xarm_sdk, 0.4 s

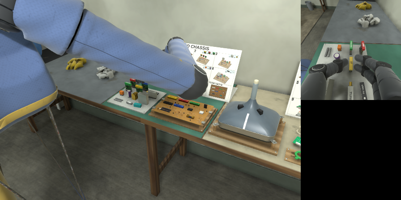R 767 104 870, -10 70 -71, 99 14 0, 16, tips 0 -19 174, 15 19 176, -15 19 176. Base. Camera -98 -829 1520, 60 60 -53, 67 -74 -6
arm.set_servo_cartesian([767.3, 103.9, 869.9, -179.8, -44.9, 97.6])
arm.set_gripper_position(87)
arm.move_thumb(0.0, -18.7, 174.0)
arm.move_index(15.2, 19.4, 176.4)
arm.move_middle(-15.2, 19.4, 176.4)
base.move(0.0, 0.0, 0.0)

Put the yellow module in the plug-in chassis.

arm.set_servo_cartesian([767.2, 103.3, 863.9, -180.0, -44.9, 97.6])
arm.set_gripper_position(98)
arm.move_thumb(0.0, -21.7, 176.4)
arm.move_index(15.2, 19.8, 177.7)
arm.move_middle(-15.2, 19.8, 177.7)
base.move(0.0, 0.1, 0.0)
